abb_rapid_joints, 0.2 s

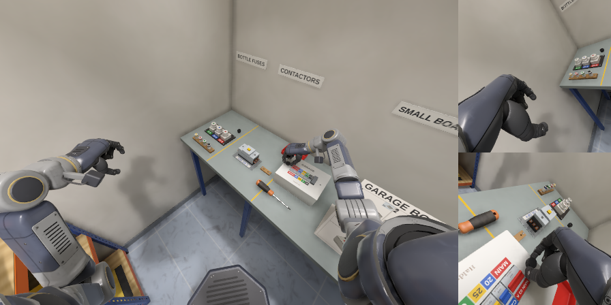R joints 50 51 -39 47 67 -81 -79, 559 -387 97, 2 2 -100, 59 81 3, 7, tips 15 30 124, 15 61 125, 6 43 72, -10 40 63, -21 39 57. L joints 50 32 -23 126 39 -94 -6, 468 283 346, 38 -6 -92, -91 14 -39, 32, tips 15 -15 125, 15 -78 126, 7 -44 74, -10 -40 66, -22 -39 59. Torso joints 684. Base. Camera 112 -12 724, 66 -10 -74, -15 -99 0
T_ROB_R: MoveAbsJ [49.6,50.7,-39.2,47.1,67.1,-81.2,-78.8], vmax, fine, tool0;
T_ROB_R: g_MoveTo 6.8;
T_ROB_R: Set_thumb [14.7,30.5,124.2];
T_ROB_R: Set_index [15.4,61.2,125.1];
T_ROB_R: Set_middle [5.9,43.4,71.7];
T_ROB_R: Set_ring [-9.9,40.0,63.0];
T_ROB_R: Set_little [-21.1,39.2,56.6];
T_ROB_L: MoveAbsJ [50.4,31.5,-23.5,126.4,39.4,-93.9,-6.2], vmax, fine, tool0;
T_ROB_L: g_MoveTo 31.6;
T_ROB_L: Set_thumb [15.4,-14.5,124.5];
T_ROB_L: Set_index [15.1,-78.3,125.7];
T_ROB_L: Set_middle [6.6,-43.9,74.4];
T_ROB_L: Set_ring [-9.8,-40.3,66.0];
T_ROB_L: Set_little [-21.6,-39.4,59.3];
Set_torso [683.6];
Set_base [0.0,0.0,0.0];

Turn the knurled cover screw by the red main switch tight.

T_ROB_R: MoveAbsJ [54.2,41.0,-39.5,63.8,54.2,-71.6,-52.5], vmax, fine, tool0;
T_ROB_R: g_MoveTo 0.0;
T_ROB_R: Set_thumb [17.0,51.1,117.0];
T_ROB_R: Set_index [18.4,42.2,118.1];
T_ROB_R: Set_middle [5.9,43.4,68.6];
T_ROB_R: Set_ring [-9.9,40.1,61.2];
T_ROB_R: Set_little [-20.1,40.2,54.7];
T_ROB_L: g_MoveTo 31.2;
T_ROB_L: Set_thumb [15.3,-14.7,124.5];
T_ROB_L: Set_index [15.0,-78.5,125.7];
T_ROB_L: Set_middle [6.6,-43.9,74.5];
T_ROB_L: Set_ring [-9.8,-40.4,66.2];
T_ROB_L: Set_little [-20.8,-39.5,59.5];
